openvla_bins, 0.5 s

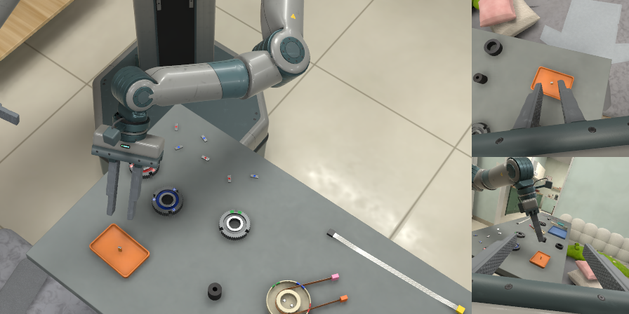R -471 -33 1496, 90 42 -13, -39 64 -66, 128. L -227 105 1536, -16 89 43, -97 -21 8, 30. Camera 1483, 5 -53 -84

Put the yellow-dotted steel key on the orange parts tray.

128 128 128 128 128 128 255 128 127 128 128 128 128 59
